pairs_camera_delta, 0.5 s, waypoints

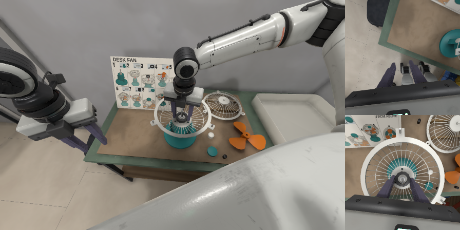R 42 5 517, 3 54 84, 96 21 -17, 54. L -259 96 382, 0 62 78, 91 -33 27, 49. Base. Head -21 51. Camera 578, 0 -63 -78

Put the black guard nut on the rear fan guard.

R: position x=+0 y=-3 z=+4 rotation rx=+0.6 ry=+36.2 rz=+44.4 grip=-10 | L: position x=+0 y=-1 z=+1 | base forward=+0 left=+0 turn_left=+0.0
